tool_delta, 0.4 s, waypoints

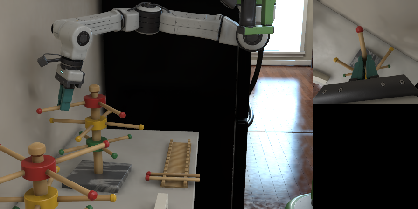R -296 391 1349, -23 97 -2, -55 -12 83, 11. Base. Camera 671, 0 28 96, 100 1 0

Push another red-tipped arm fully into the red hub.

R496498499470499494489 B500500500
